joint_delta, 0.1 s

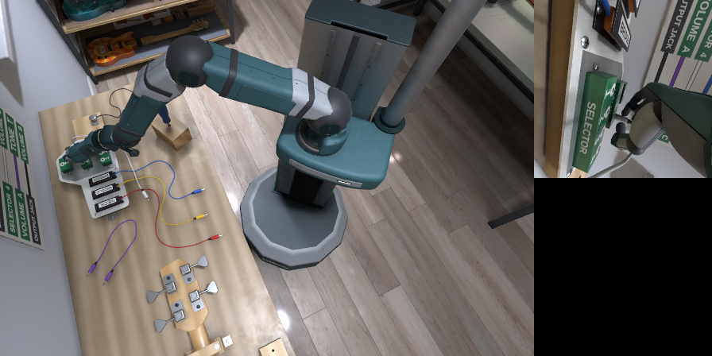R joints 70 58 87 -33 -68, 293 -708 862, -30 -80 -51, 93 -37 4, 8, tips 16 30 106, 18 62 108, 6 44 64. Torso joints 620. Base. Camera 562 6 1712, -41 -12 -90, -35 94 3

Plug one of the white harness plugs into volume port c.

R500500499500500504t501498500i499504499m500500506
